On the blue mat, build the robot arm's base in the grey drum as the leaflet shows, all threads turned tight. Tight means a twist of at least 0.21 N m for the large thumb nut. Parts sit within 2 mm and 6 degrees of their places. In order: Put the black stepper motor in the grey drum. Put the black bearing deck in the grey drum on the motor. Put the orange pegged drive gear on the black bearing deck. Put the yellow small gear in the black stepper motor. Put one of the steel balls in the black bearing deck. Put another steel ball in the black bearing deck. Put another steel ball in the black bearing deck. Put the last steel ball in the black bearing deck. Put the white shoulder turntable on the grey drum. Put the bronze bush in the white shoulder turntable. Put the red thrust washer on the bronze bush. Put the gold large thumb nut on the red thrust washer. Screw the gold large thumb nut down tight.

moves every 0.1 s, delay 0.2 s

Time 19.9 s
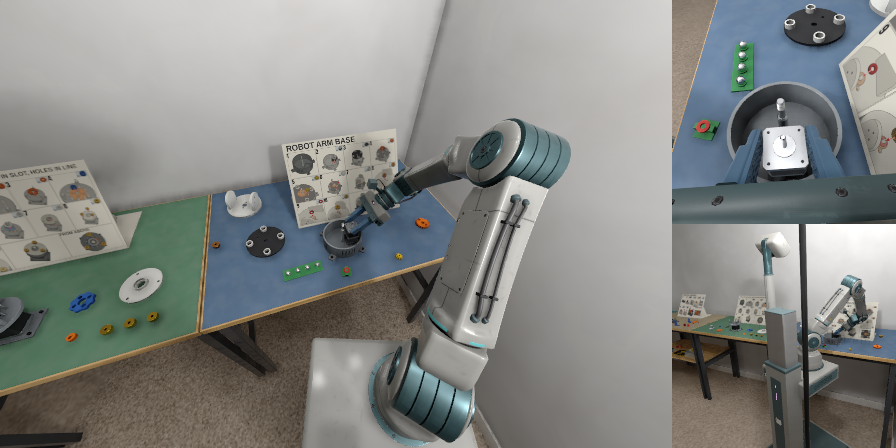C548 R510644376426564478470499595042e566546325 E502548

hold
hold
R500500500
R500501500
R500503500
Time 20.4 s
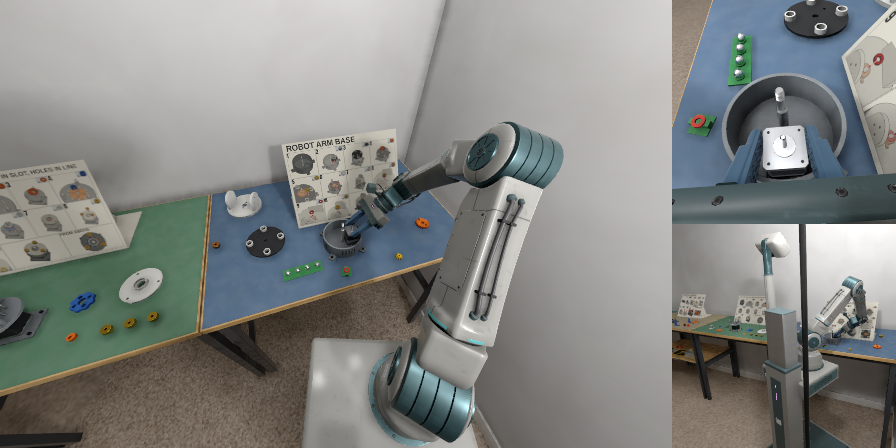C548 R510646376427564478470499595042e566548327 E502548

R500504500
hold
hold
R500499499506500496500
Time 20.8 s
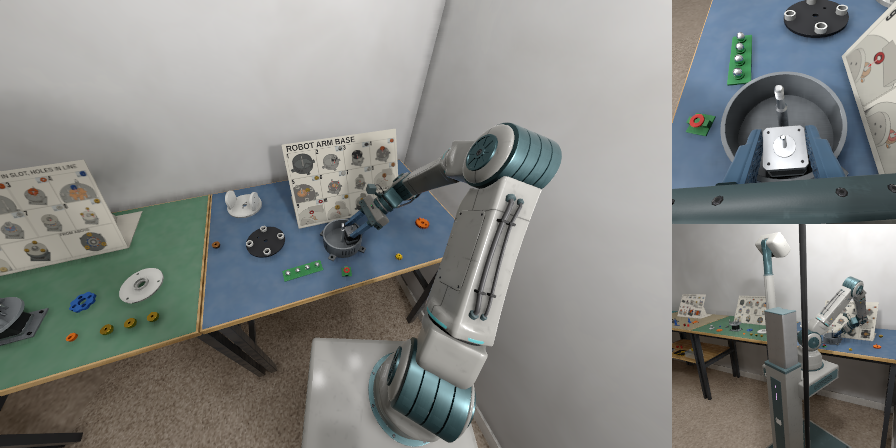C548 R510647376426564478470499595042e567549328 E502548

R500497498510500494500
R499498498508500495500
R500500500
R500501499
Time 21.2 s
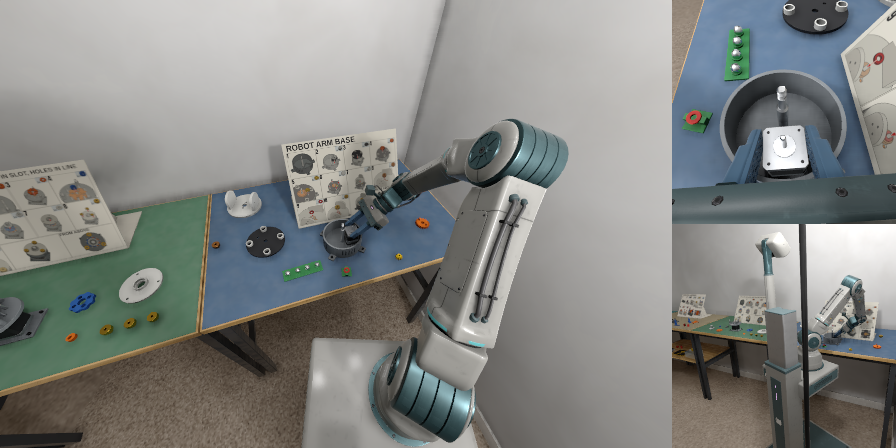C548 R510647376429568483470493595042e565546325 E502548

R499500498
R499500498498500501500
R500502500496500502500
R501502502494500504500
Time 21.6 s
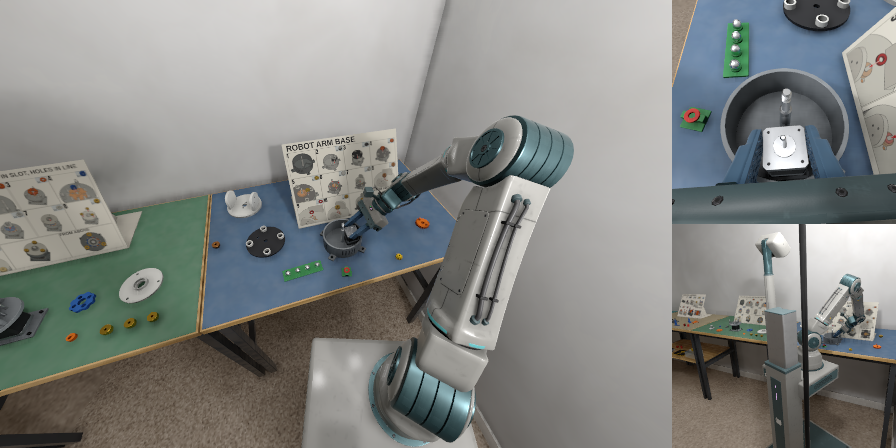C548 R510647375430570484470492595042e565545324 E502548

R501501503493500504500
R501501502495500503500
hold
hold
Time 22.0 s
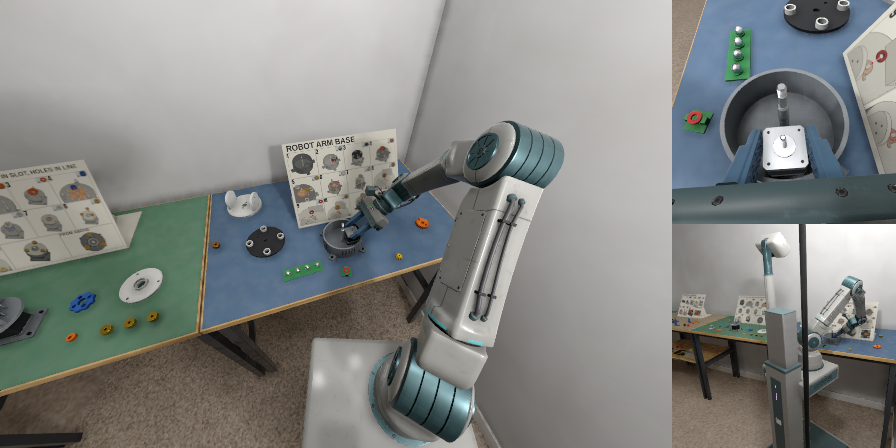C548 R510648376428566479470498595042e566548327 E502548

hold
R500501500501501500500
R500504500501501499510
R500503500500500499509
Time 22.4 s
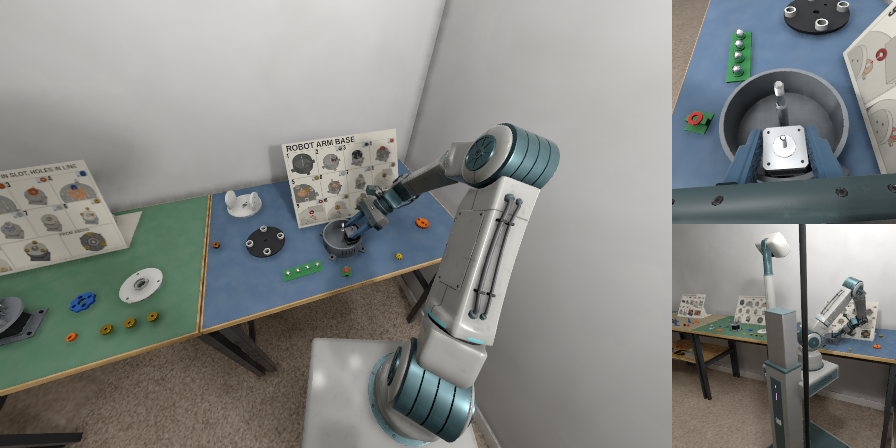C548 R510648376427564478470499595042e566549328 E502548

hold
hold
hold
hold
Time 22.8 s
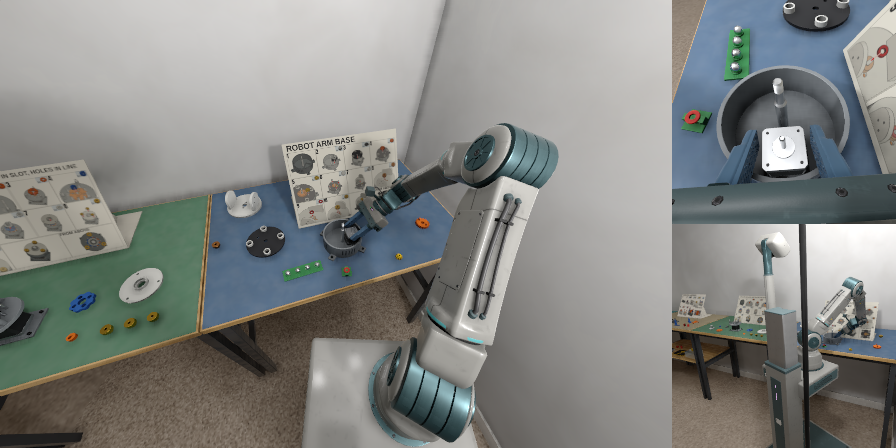C548 R510649376427565478470499596051e566549328 E502548

R500487500
R500474500
R500467500501501499500
R498468500501501497500
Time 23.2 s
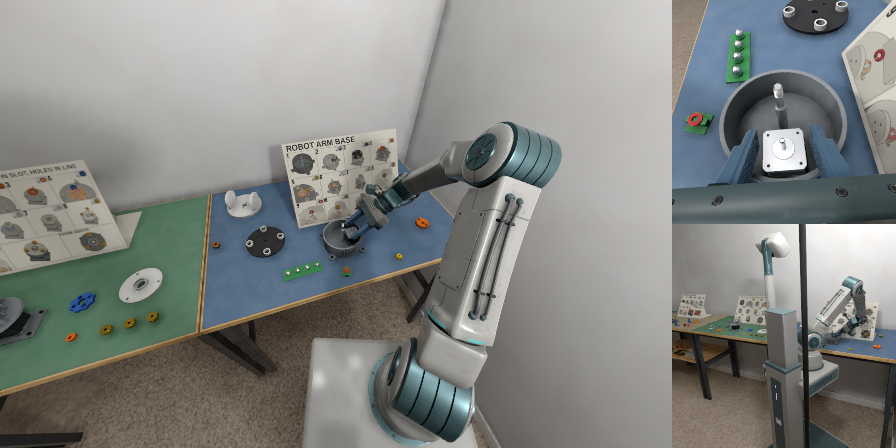C548 R510646376427565478471499596051e566548327 E502548

R493470501502503492500
R486472502504505486500
R475477502504507484500
R464484502503509484500
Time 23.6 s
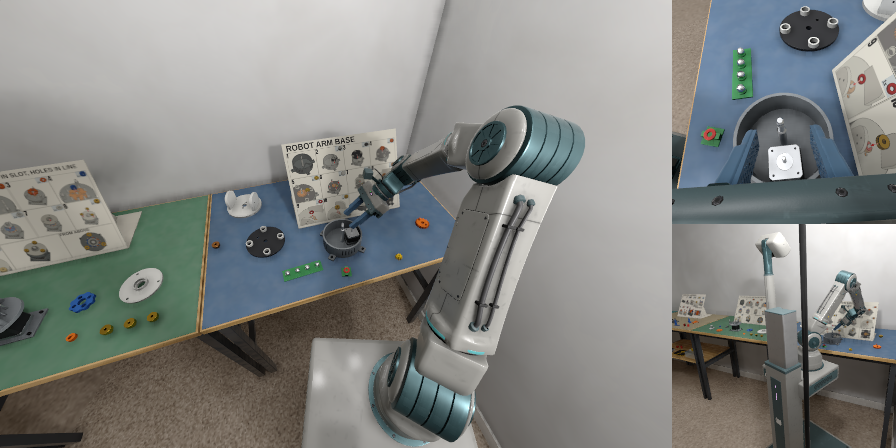C548 R508633376433572483474499597051e560539319 E502548

R455495503502510486500
R451504503502510489490
R450512503501511493500
R450517502500512498500
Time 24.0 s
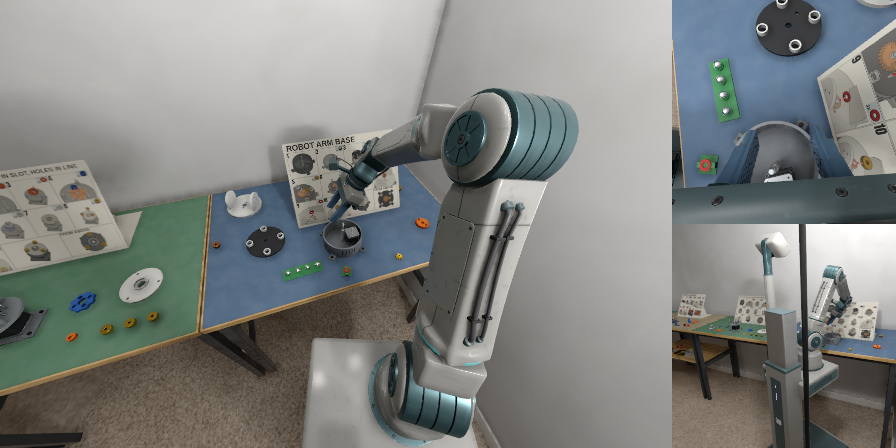C548 R492627377448585494487499599051e546531310 E502548

R450520502500512502500e485509514
R451522502500512506500
R452523501501512510500
R455523500502511513500
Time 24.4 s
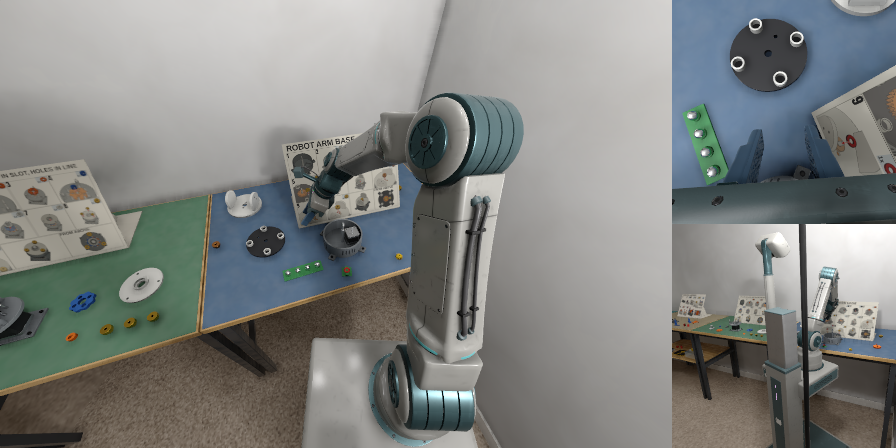C548 R470635378450586502504499600041e536533314 E502548

R465519500502509513500
R477514500502507511500
R489507500501504507500
R497502500
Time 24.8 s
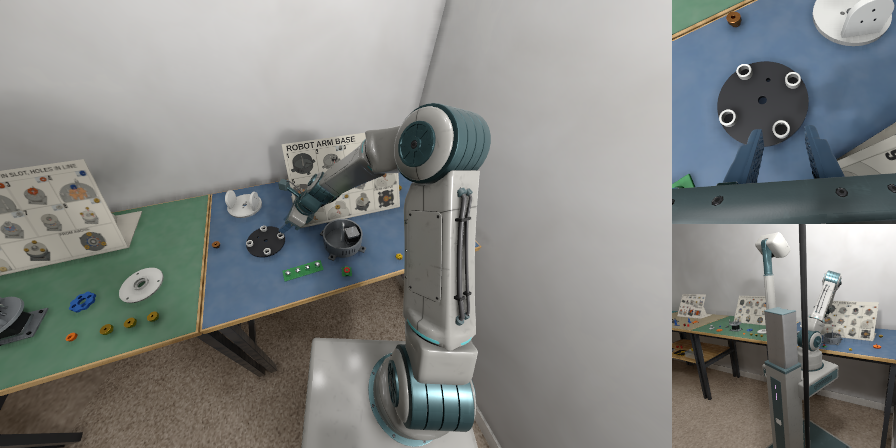C548 R453643378437577512518500598041e536540323 E502548

hold
hold
R498507499
R496515498
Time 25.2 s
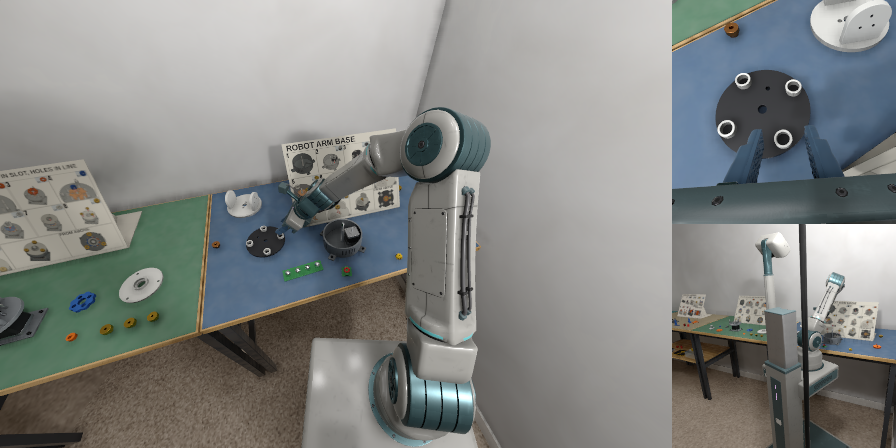C548 R451645378434574514521500598041e539543327 E502548

R494520499
R493519500
R494516501
R496512501
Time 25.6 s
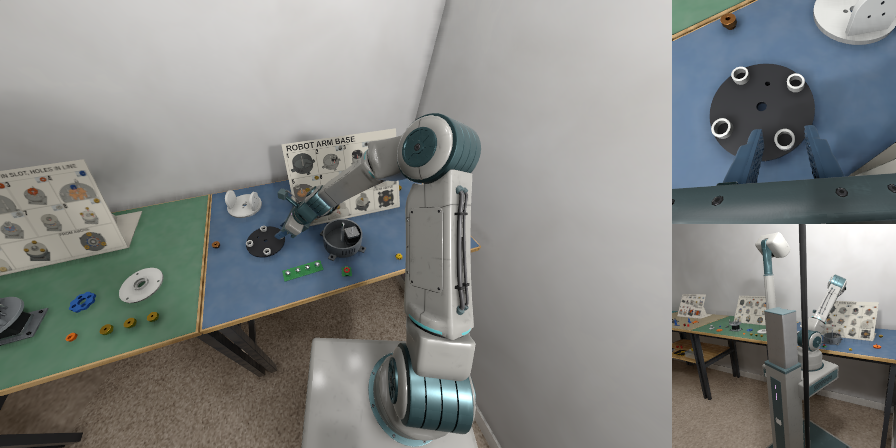C548 R449651377434574514521500598041e539547331 E502548

R498506500
R499502500
hold
hold
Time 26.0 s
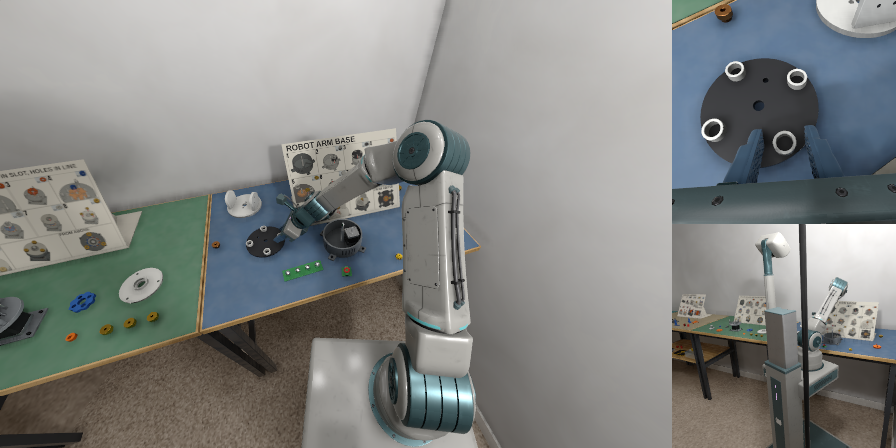C548 R448655378434574514521500598041e539551335 E502548

R501500500500500499460
hold
hold
R500499500
R500498500
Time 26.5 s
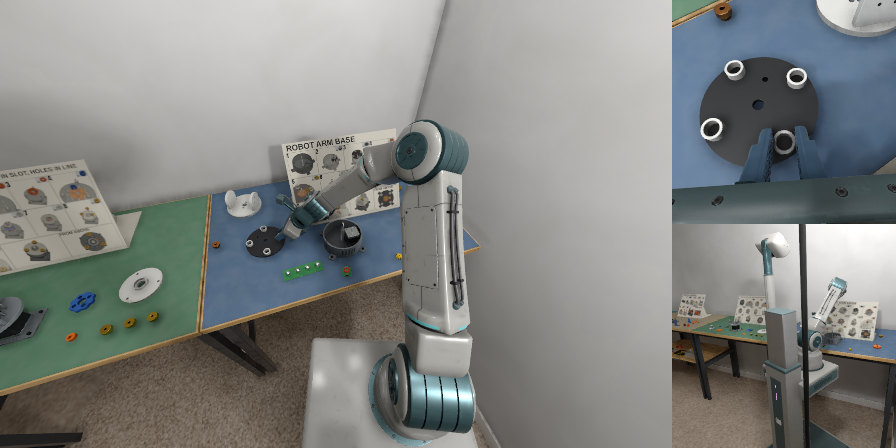C548 R448655378435575514521500598022e538550335 E502548

R499492499500502500500
R499485498500504500500
R497486494500510500500
R495490492500516500500
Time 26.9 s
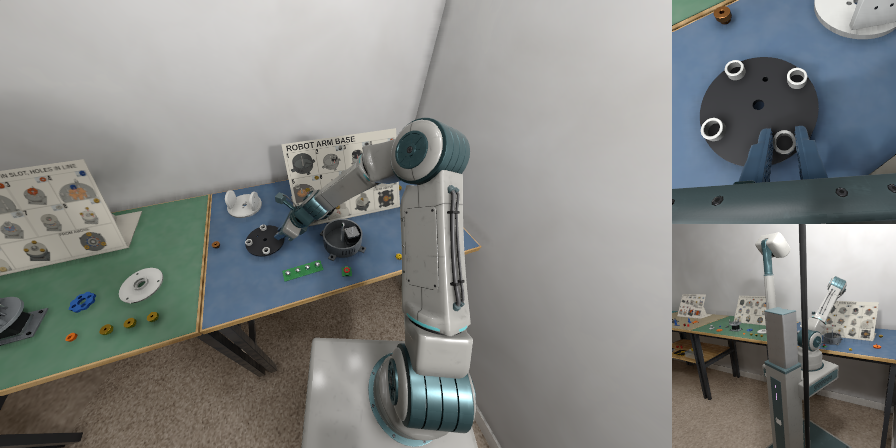C548 R448653378435575515523500597022e538549334 E502548

R495492491500518500500
R497491491500518500500
R500491491500519500500
R501490491500519500500e494489489
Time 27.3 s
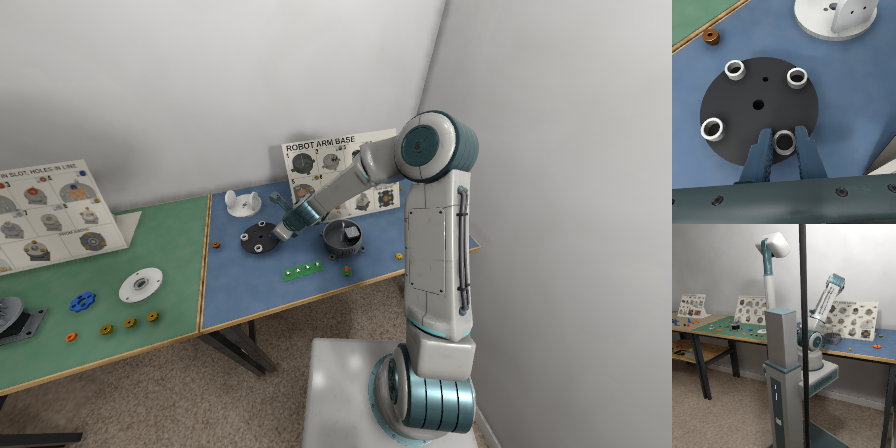C548 R446649374441575529544499590022e538545330 E502548

R503488492499519500500e490486484
R505487492499518500500
R509488493500518499500
R510487494500519499500
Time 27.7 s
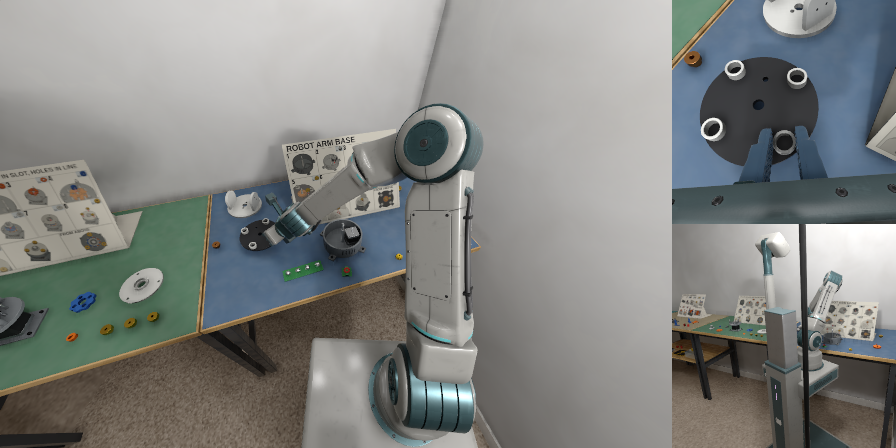C548 R447645371452576544568500574022e536541325 E502548

R510487494500519500500
R512487495500519500500
R514488496500519500500
R514488496499518500500
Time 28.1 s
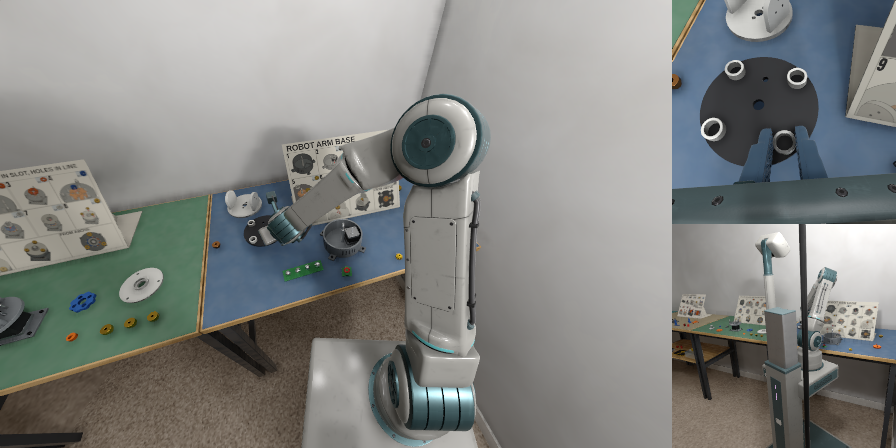C548 R452639368466576556585500552022e532535317 E502548

R515488497499518500500
R516488497500519500500
R517488497500519500500
R518489498500519500500
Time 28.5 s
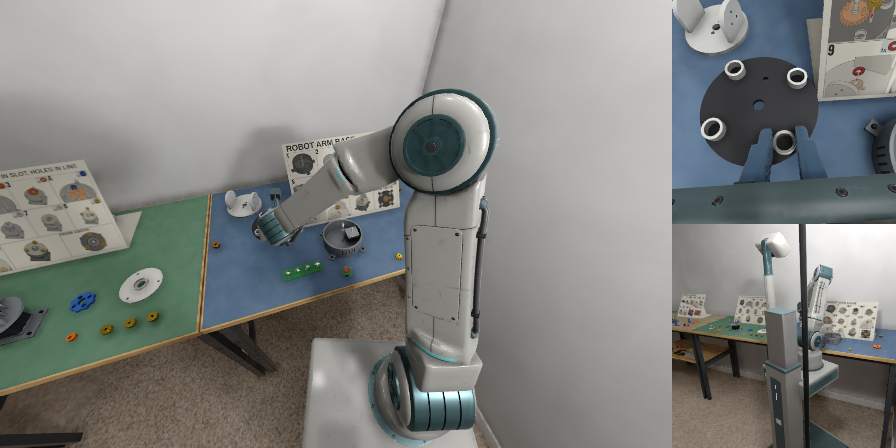C548 R458634366483576562596500527022e530531309 E502548

R519489498500519500500
R519489498500519500500
R519489498501519500500
R520490498501519500500
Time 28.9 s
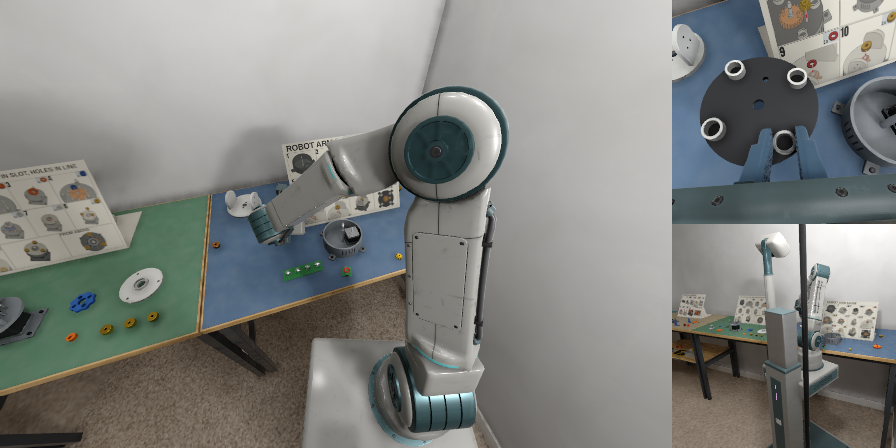C548 R466630365501577564600500498022e528529305 E502548

R521491498500518500500
R522491498500518500500
R523491499501519500500
R523492499501519500500e501501502
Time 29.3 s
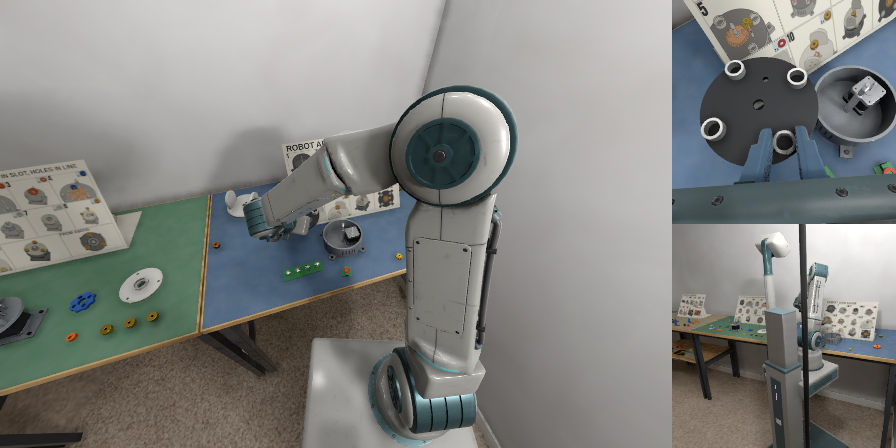C548 R475626364519576562596500471022e528527301 E502548

R524493499501519499500
R525495499501519499500
R525498498501519499500
R525501499500519499500
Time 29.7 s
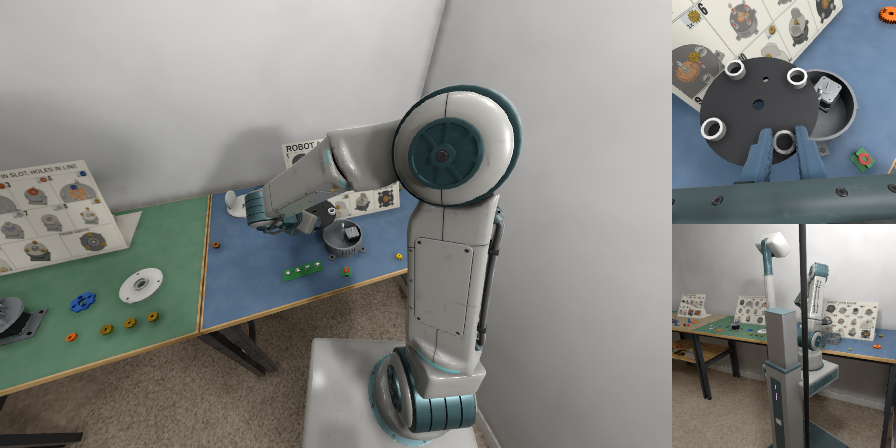C548 R485623364536575555583500445022e528527301 E502548

R525505499500518499500
R524509499501518499500
R518514499501516499500
R512517499501512499500
